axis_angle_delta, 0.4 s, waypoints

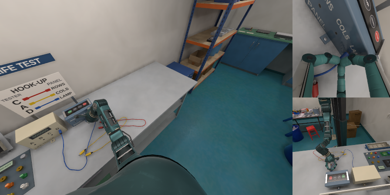R 437 489 44, 42 57 -71, 91 -22 35, 4, tips 0 -12 136, 5 3 133, -12 7 137. Base. Camera 108 15 682, 66 12 -74, 18 -98 0

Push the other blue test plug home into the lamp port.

position: 0.7 0.7 0.0; rotation: 0.78 -0.55 -0.29 0.2; gripper: 0.0; thumb: 0.0 0.4 -0.2; index: 0.0 0.0 0.0; middle: 0.6 -0.4 -0.4
base: 0.0 0.0 0.0
